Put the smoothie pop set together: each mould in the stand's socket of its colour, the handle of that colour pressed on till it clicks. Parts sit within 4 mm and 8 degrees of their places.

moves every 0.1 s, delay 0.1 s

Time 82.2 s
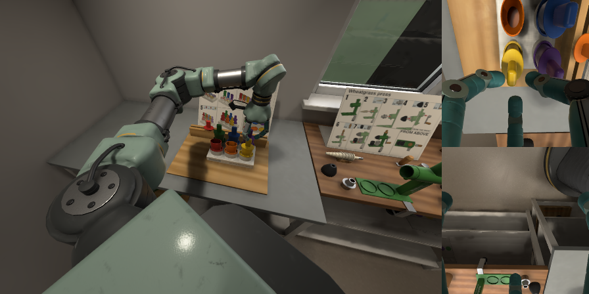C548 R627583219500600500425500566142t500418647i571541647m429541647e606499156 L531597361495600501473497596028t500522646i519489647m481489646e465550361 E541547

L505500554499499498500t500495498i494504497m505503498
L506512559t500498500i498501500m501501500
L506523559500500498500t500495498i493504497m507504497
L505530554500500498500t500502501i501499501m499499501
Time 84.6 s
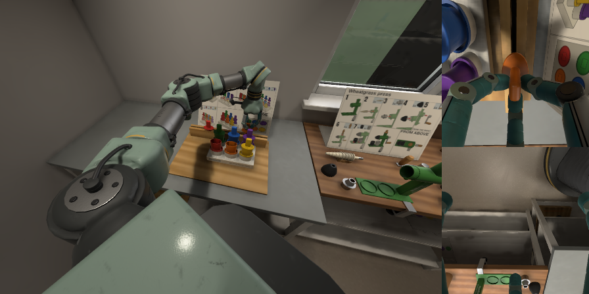C548 R627583218500600500425500566142t500418647i571541647m429541647e606499155 L535612393500600500472500596011t500513646i512493646m489493646e472557360 E541547

L494429491i485509491m514508492e501461499
L488433483500500501500
L482440475i485510491
L473454464
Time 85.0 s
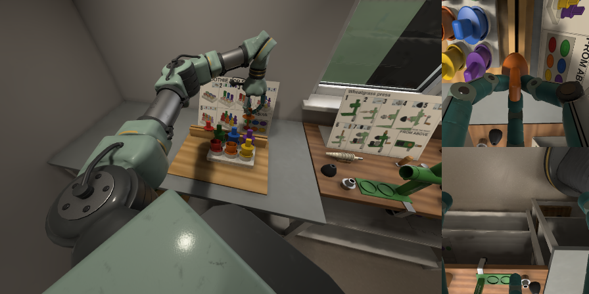C548 R627584218500600500425500566142t500418647i571541647m429541647e606499156 L533588390500600501472499596010t500513646i512493646m489494645e469541360 E541547

L467468454499500501500
L461486447
L460500446
L465515453
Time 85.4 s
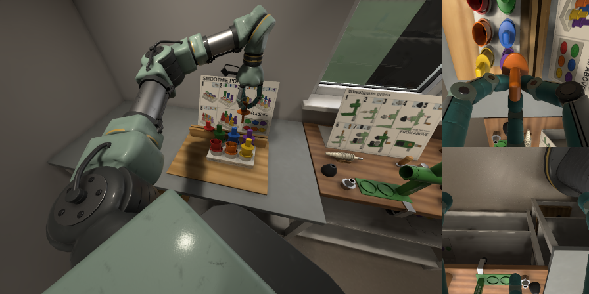C548 R627583218500600500425500566142t500418647i571541647m429541647e606499156 L522578375499600501472499596010t500513646i512493646m489494645e455539360 E541547

L473526463499500501500
L484533477
L492533489
L497524496
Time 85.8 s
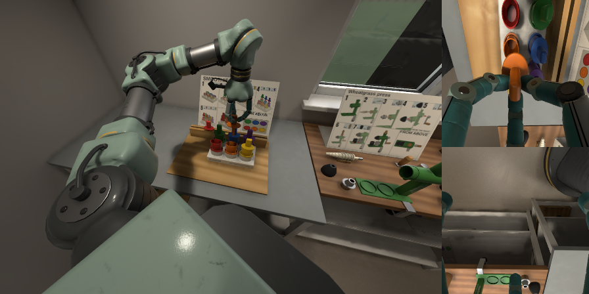C548 R627583219500600500425500566142t500418647i571541647m429541647e606499156 L515585364498600501472499596010t500513646i512493646m489494645e448544359 E541547

hold
hold
hold
hold
